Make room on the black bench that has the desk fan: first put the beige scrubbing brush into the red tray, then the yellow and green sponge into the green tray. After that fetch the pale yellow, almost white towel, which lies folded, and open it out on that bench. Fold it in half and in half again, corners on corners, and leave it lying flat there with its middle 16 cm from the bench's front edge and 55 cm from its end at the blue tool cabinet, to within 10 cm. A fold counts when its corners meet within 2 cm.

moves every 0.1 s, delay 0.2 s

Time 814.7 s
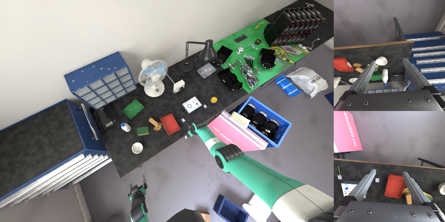C569 R545725290500600500415500447080e559621249 L452724217474588540415500447080e491627156 E467569

hold
E510500
E536500
E569500
E596500
E606500
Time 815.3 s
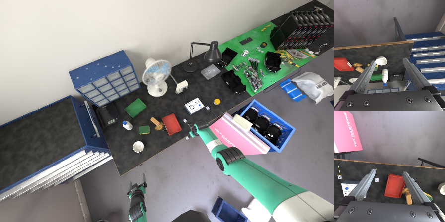C569 R547725288500600500413500450080e560621247 L452724219476588541413500450080e488627156 E474569

E595500
E565500
hold
hold
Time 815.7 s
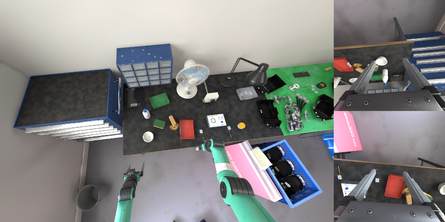C569 R566727270500600500401500489080e561623227 L451727244494588548401500488080e460629172 E497569

hold
hold
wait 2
R510498507503499497482 L496493510504502503500
R522496515507497493500 L492485521509504506500
